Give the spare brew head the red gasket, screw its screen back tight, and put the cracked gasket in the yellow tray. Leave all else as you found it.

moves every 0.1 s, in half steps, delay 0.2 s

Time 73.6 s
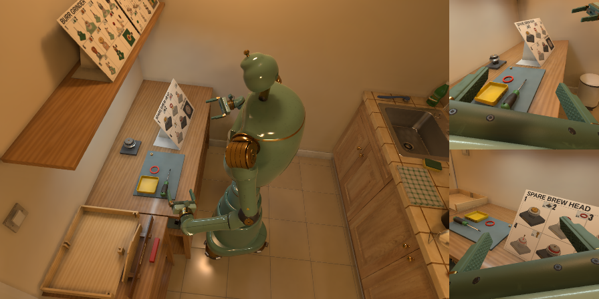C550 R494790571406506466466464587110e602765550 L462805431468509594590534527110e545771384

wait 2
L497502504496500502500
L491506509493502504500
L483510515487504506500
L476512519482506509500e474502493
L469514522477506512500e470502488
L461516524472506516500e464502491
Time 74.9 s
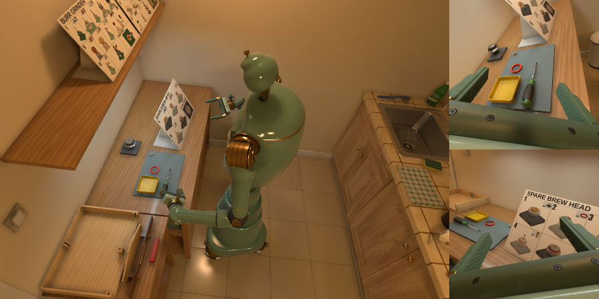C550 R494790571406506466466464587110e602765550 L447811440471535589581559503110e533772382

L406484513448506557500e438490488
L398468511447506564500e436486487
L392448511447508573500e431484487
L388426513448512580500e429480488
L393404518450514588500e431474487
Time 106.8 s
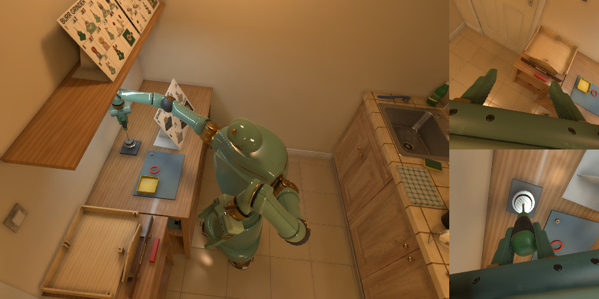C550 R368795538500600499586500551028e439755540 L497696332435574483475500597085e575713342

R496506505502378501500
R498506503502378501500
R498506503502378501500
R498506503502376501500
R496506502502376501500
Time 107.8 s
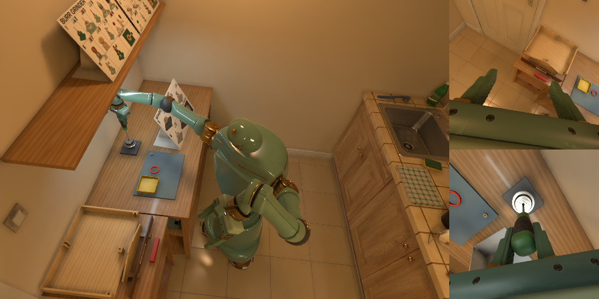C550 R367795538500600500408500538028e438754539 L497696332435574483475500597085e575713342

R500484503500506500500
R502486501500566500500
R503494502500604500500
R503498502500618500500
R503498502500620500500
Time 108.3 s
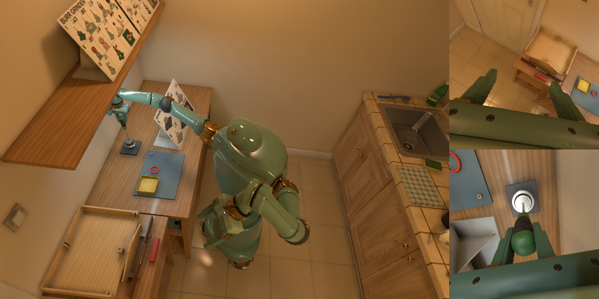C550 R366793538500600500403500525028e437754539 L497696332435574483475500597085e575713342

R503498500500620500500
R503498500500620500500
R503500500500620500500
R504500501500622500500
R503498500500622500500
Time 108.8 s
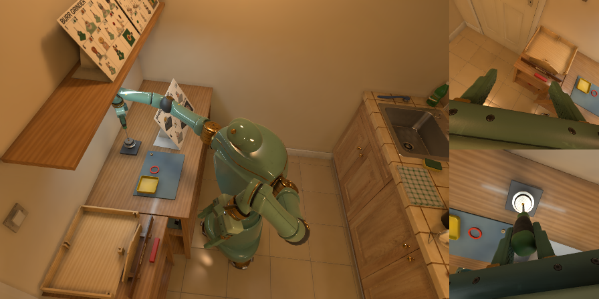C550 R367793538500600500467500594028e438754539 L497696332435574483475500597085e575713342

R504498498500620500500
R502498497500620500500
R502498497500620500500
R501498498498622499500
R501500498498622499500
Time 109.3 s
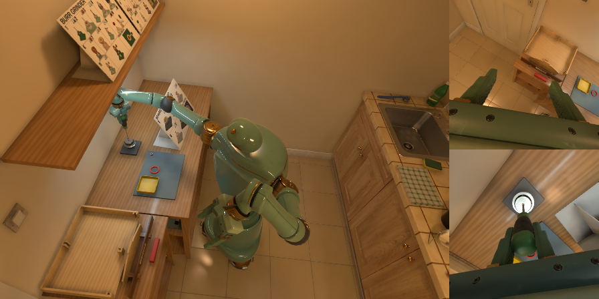C550 R367793538500600500577500564028e438755540 L497696332435574483475500597085e575713342

R500500497500622500500
R500498497500620500500
R500498497500620500500
R498498499498620499500
R498500499498620499500
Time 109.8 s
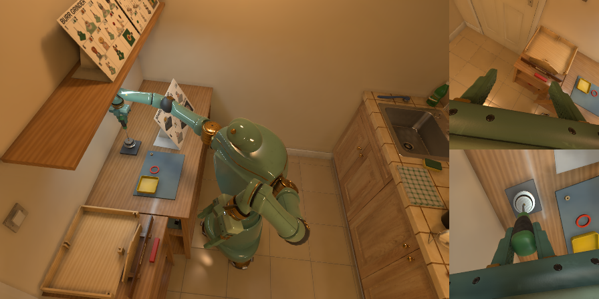C550 R367793538500600500592500460028e438755540 L497696332435574483475500597085e575713342

R500500500500622500500
R499498502500622500500
R499498502500598500500
R500498500500552500500
hold
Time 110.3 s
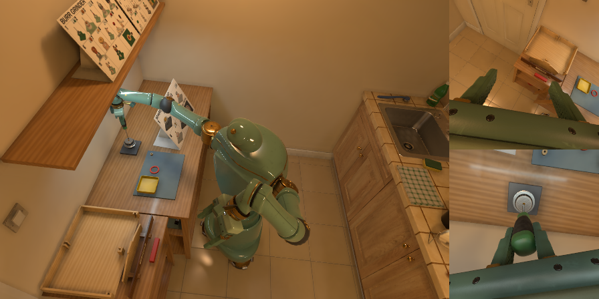C550 R367793537500600500507500400028e437755539 L497696332435574483475500597085e575713342

hold
R502510501500500500500
R502522501500494500500
R503518500500452500500
R503506500502406501500
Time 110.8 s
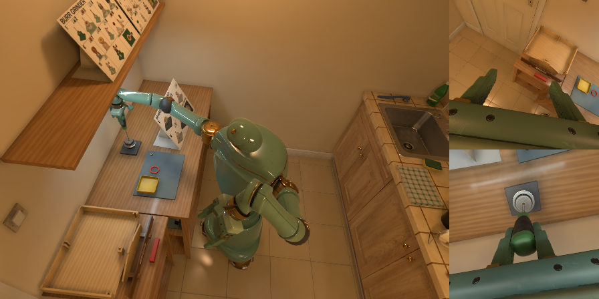C550 R367794537500600500493500400028e437755539 L497696332435574483475500597085e575713342

R502506501501382498500
R502506501501378498500
R503506502500378500500
R503506502500378500500
R502506504501378498500
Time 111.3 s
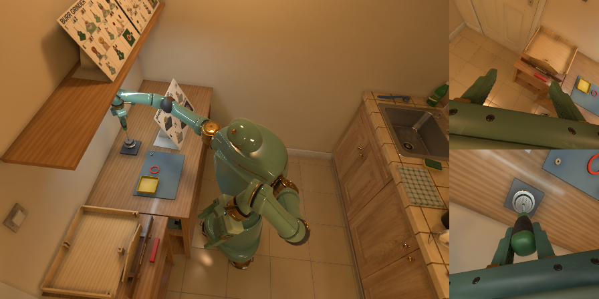C550 R367795537500600500565500424028e438755540 L497696332435574483475500597085e575713342

R500506503503378500500
R502506504503378500500
R501506506503376500500
R498506506501376498500
R498506506501378498500
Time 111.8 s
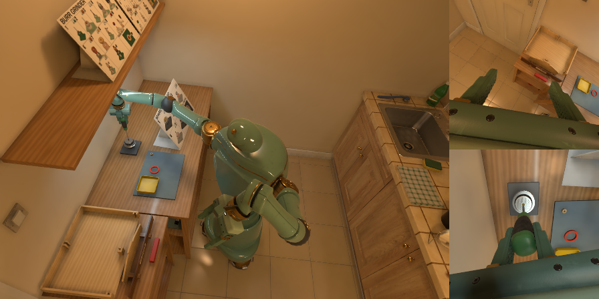C550 R368795537499600500597501523028e439755541 L497696331435574483475500597085e575713342

R499506504502378501500
R499506504502378501500
R496506505503378500500
R495506503503378500500
R496506502502378501500
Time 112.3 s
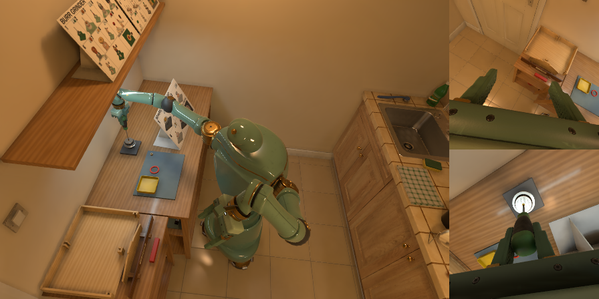C550 R368795538500600499512501599028e438755540 L497696332435574483475500597085e575713342

R496506502502376501500
R496508502502376501500
R494508501502378501500
R496508499502378501500
R496506499501386498500
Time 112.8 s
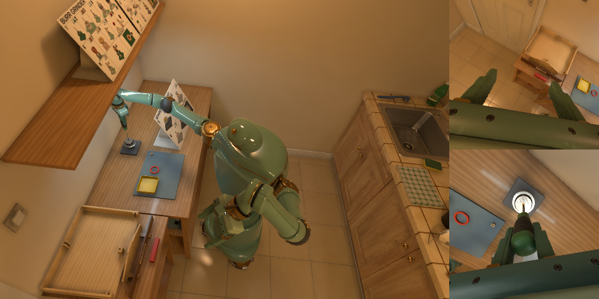C550 R367795538500600499423500564028e438755540 L497696332435574483475500597085e575713342

R497496500500426500500
R499486502500478500500
R500484503500542500500
R502490501500592500500
R502498501500616500500
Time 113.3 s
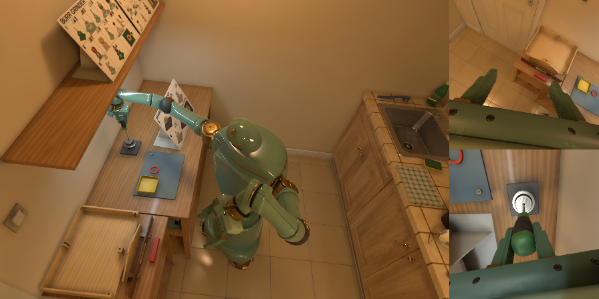C550 R366794538500600500400500495028e437755539 L497696332435574483475500597085e575713342

R502500501500620500500
R504498501500620500500
R504498501500620500500
R504498501500622500500
R504498501500622500500
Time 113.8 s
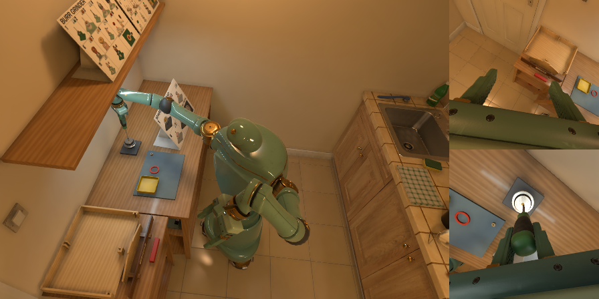C550 R367793538500600500449500586028e437755539 L497696332435574483475500597085e575713342

R504498498500620500500
R504498498500620500500
R502500497500622500500
R501500498500622500500
R501500498500620500500
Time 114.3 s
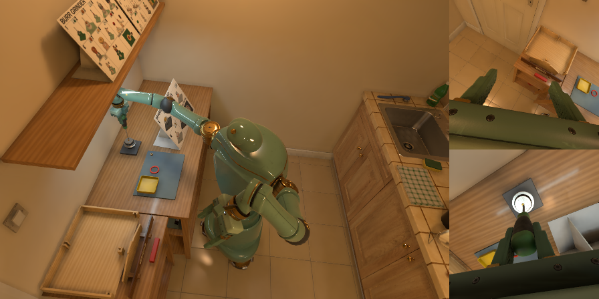C550 R367793538500600500544500590028e438755540 L497696332435574483475500597085e575713342

R501498498498620499500
R501498498498622499500
R500498497500622500500
R500500497500620500500
R500498497500620500500
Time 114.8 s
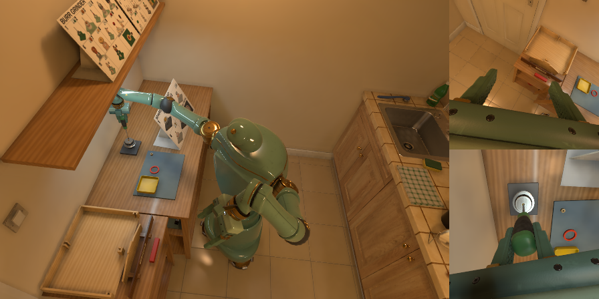C550 R367793538500600500599500489028e438756539 L497696332435574483475500597085e575713342

R500498500500622500500e498498499
R498498499500622500500
R499498502498620499500
R499500502498612499500
R500500500500572500500
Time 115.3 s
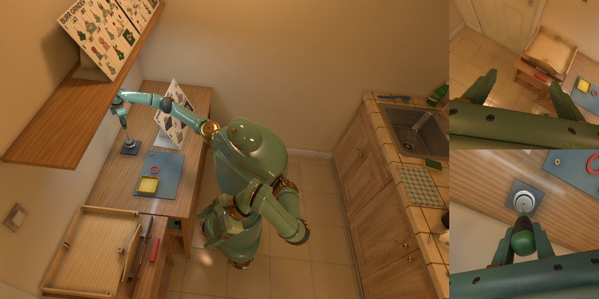C550 R367793537500600500546500411028e438755539 L497696332435574483475500597085e575713342

hold
R502498501499504502500
hold
R500498500500500500500
hold
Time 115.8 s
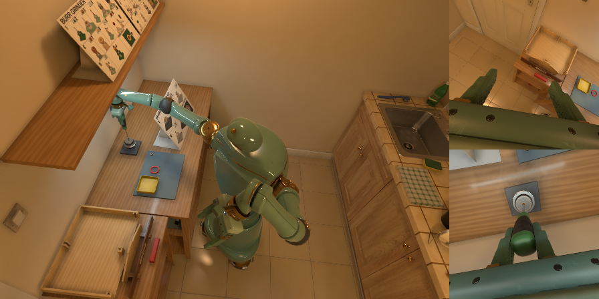C550 R367794537500600499493500400028e437756539 L497696332435574483475500597085e575713342

hold
R502510501
R502520501500492500500
R503514500502452501500
R503506500502408501500
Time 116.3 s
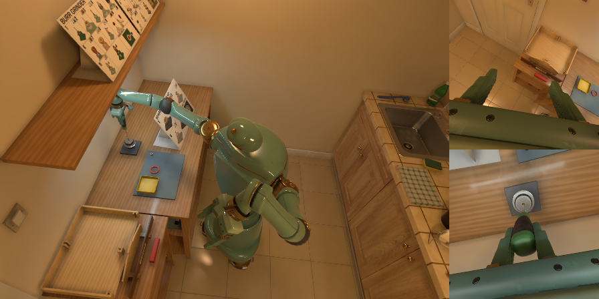C550 R367795537500600500494500400028e438756539 L497696332435574483475500597085e575713342

R502506501501384498500
R502506501501378498500
R502506501503378500500
R503506502500378500500
R502506504501378498500
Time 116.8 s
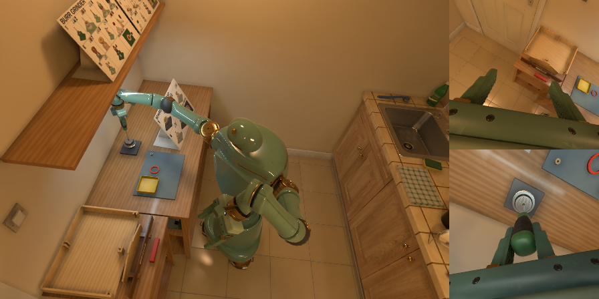C550 R367795537500600500565500424028e438756540 L497696332435574483475500597085e575713342

R500506503503378500500
R500506503503378500500
R501506506503376500500
R501506506501376498500
R498506506503378500500
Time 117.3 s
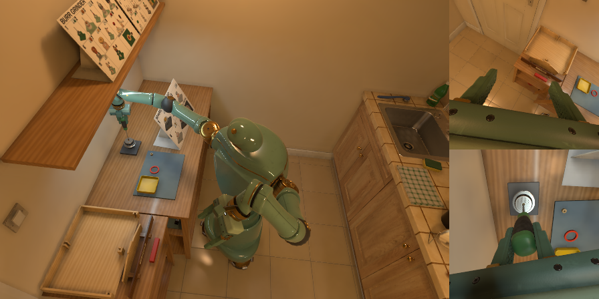C550 R368795537499600499597501523028e439755541 L497696331435574483475500597085e575713342

R499506504503378500500
R498506506503378500500
R496506505503378500500
R496506505503378500500
R496506502502378501500
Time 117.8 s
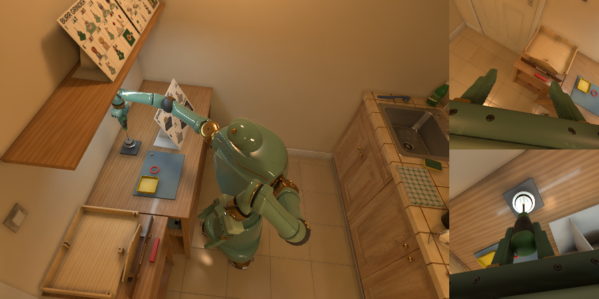C550 R368795538500600499523501597028e439755540 L497696332435574483475500597085e575713342

R496506502502378501500
R496506502503378500500
R494506501503378500500
R496506499502378501500
R497506500500386500500
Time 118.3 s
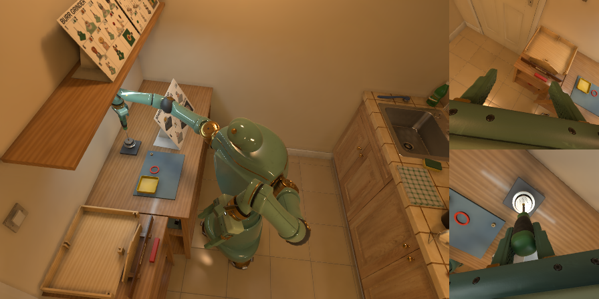C550 R367795538500600499424500565028e438756540 L497696332435574483475500597085e575713342

R497496500500426500500
R497486500500478500500
R500484503500542500500
R503490502500592500500
R503498502500616500500
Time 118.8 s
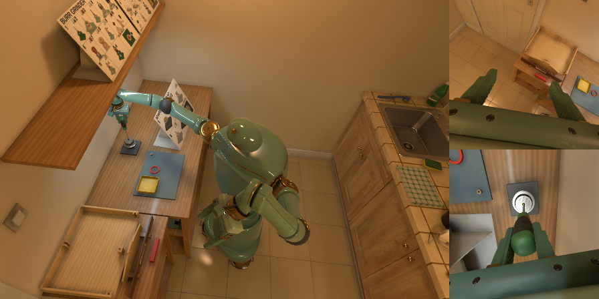C550 R366794538500600500400500495028e437756538 L497696332435574483475500597085e575713342

R502500501500620500500
R502498501500620500500
R504496501500620500500
R504498501500620500500
R504498501500622500500
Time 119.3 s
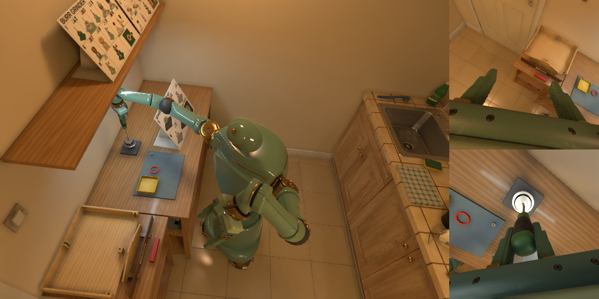C550 R367793538500600500440500580028e437756539 L497696332435574483475500597085e575713342

R503500500500622500500
R504498498500620500500
R502498497500620500500
R501498498500620500500
R501500498498622499500
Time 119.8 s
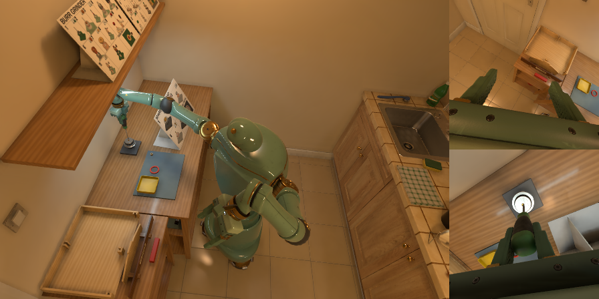C550 R368793538500600500554500584028e438756540 L497696332435574483475500597085e575713342

R502500497498622499500
R502498497500622500500
R501498498500620500500
R500498500500620500500
R498500499500622500500
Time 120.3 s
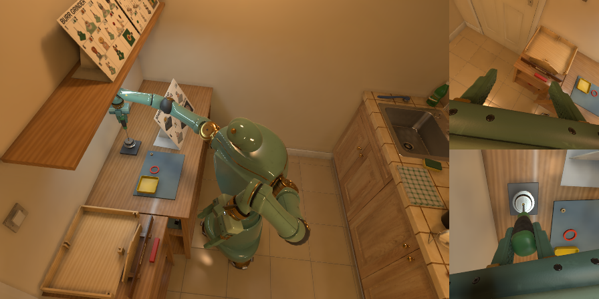C550 R368793538500600500599500490028e438756539 L497696332435574483475500597085e575713342

R498500499500622500500e499498502
R498498499498620499500
R500496500497620500500
R498500499500612500500
R499500502500572500500
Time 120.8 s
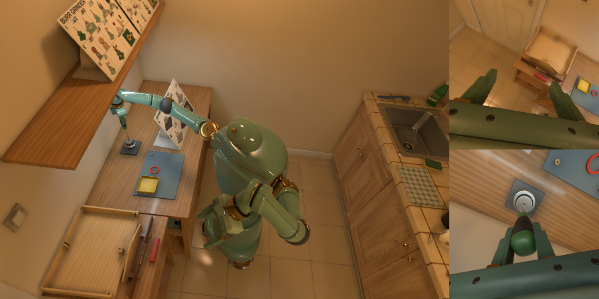C550 R367793537500600500546500411028e437756539 L497696332435574483475500597085e575713342

R500498500500528500500
hold
hold
R503512500
R501522498500492500500
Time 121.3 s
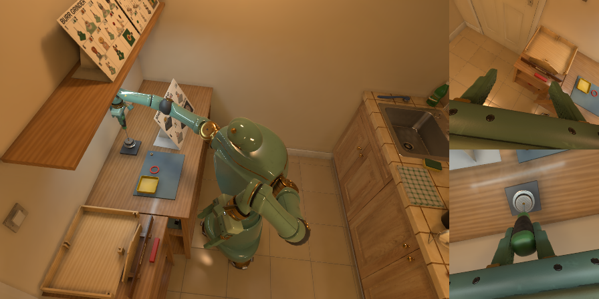C550 R367793537500600500493500400028e437757538 L497696332435574483475500597085e575713342

R503514500500452500500
R503506500500406500500
R503506500500382500500
R503506500501378498500
R502506501501378498500
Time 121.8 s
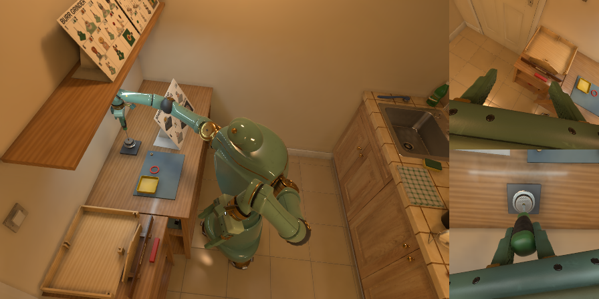C550 R367795537499600500526500404028e438756540 L497696332435574483475500597085e575713342

R502506501501378498500
R503506502501378498500
R503506502501376498500
R502506504501376498500
R502506504503378500500
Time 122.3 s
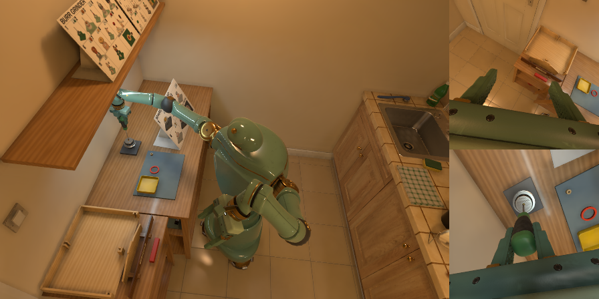C550 R368795537499600499598501479028e439755541 L497696332435574483475500597085e575713342

R500506503503378500500
R499506504503378500500
R499506504503378500500
R498506506503378500500
R496506505503378500500
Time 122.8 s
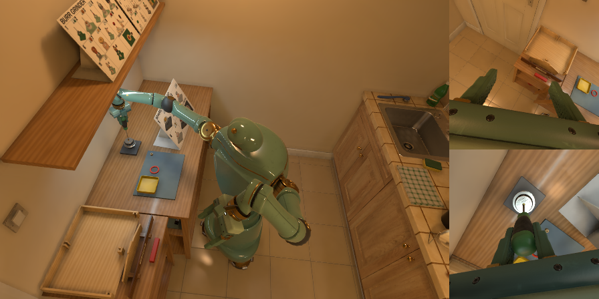C550 R368795538499600499553501585028e439755541 L497696331435574483475500597085e575713342

R495506503503378500500
R496508502503376500500
R496508502502376501500
R496508502502378501500
R494508501503378500500
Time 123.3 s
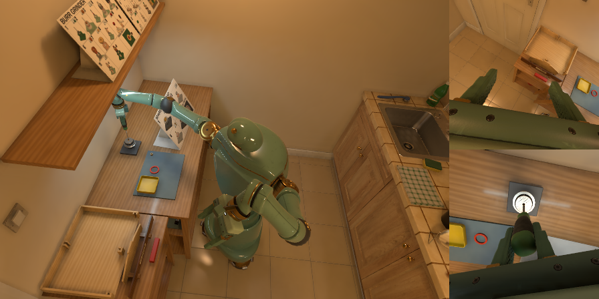C550 R367795538500600499458501591028e438756540 L497696332435574483475500597085e575713342

R496508499503378500500
R496506499502384501500
R497496500500426500500
R496486502500478500500
R499486502500544500500
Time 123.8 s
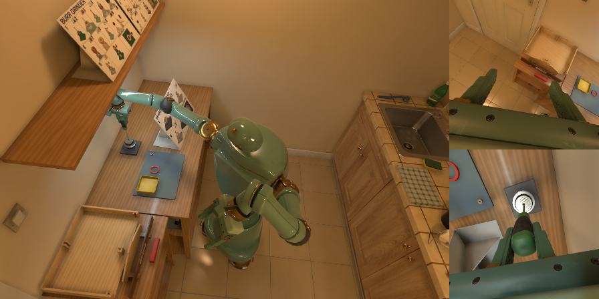C550 R367795538500600500400500506028e438756539 L497696331435574483475500597085e575713342

R502492501500592500500
R504496501500614500500
R503498502500620500500
R503498502500620500500
R504498501500620500500
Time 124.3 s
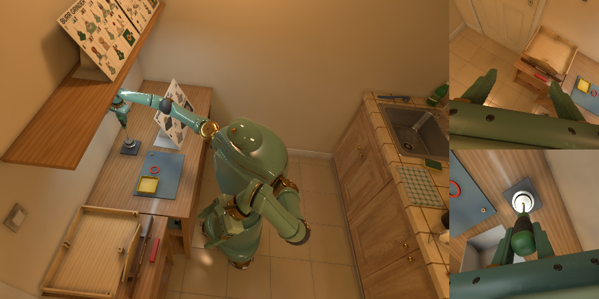C550 R367793538500600500412500547028e437756538 L497696332435574483475500597085e575713342

R503498500500620500500
R503498500500622500500
R504500498500622500500
R504498498500620500500
R504498498499620502500
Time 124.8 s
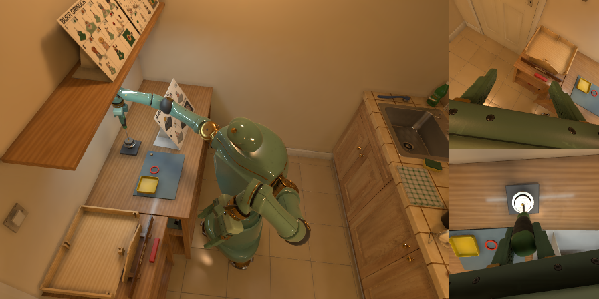C550 R367793538500600500502500600028e437756539 L497696332435574483475500597085e575713342

R501498498499622502500
R501498498498622499500
R501498496498620499500
R501500498500620500500
R501500498500620500500
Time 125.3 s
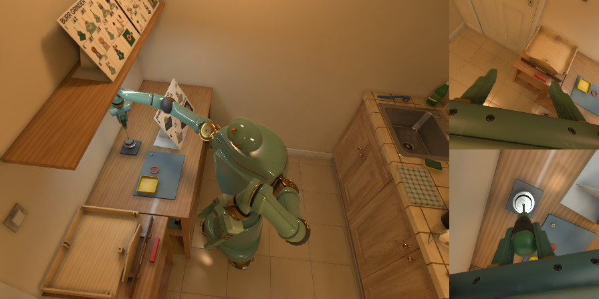C550 R368793538500600500590500543028e438756539 L497696332435574483475500597085e575713342

R501498498498622499500
R500498497498622499500e498500499
R498500499500620500500
R499498502500620500500
R499500502498622499500e496498499
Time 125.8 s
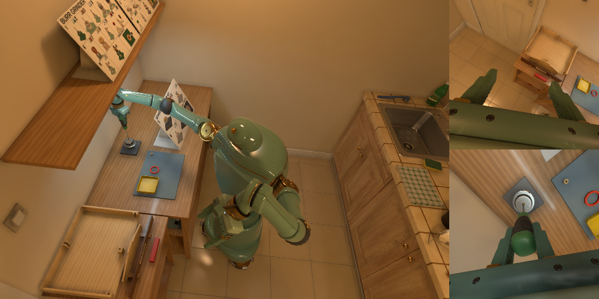C550 R367793537500600500579500439028e438757539 L497696332435574483475500597085e575713342

R498500499498614499500
R500498500500572500500
hold
R500498503500504500500
hold
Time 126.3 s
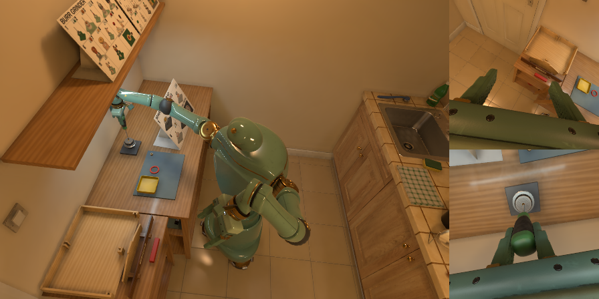C550 R367794537500600500494500400028e437757538 L497696332435574483475500597085e575713342

hold
R501508498
R501518498500494503500
R502514501500452503500
R503506500500406500500
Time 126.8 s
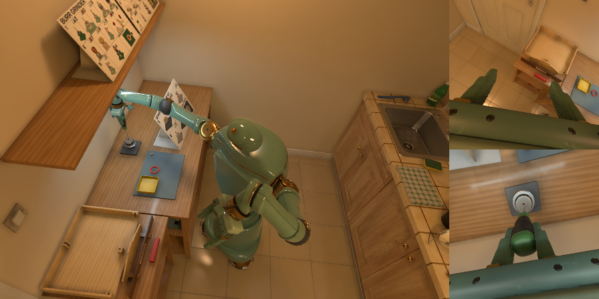C550 R367794537501600500493500400028e437757538 L497696332435574483475500597085e575713342

R502506501501382498500
R502506501501378498500
R503506502501378498500
R503506502503378500500
R503506502503378500500
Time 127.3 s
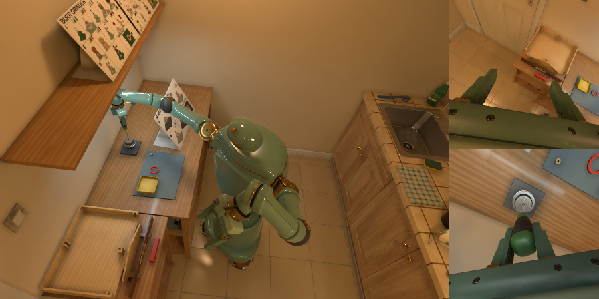C550 R367795537499600499565500424028e438756540 L497696331435574483475500597085e575713342

R502506504503378500500
R501506506503376500500
R499506504503376500500
R499506504503378500500
R499506504503378500500
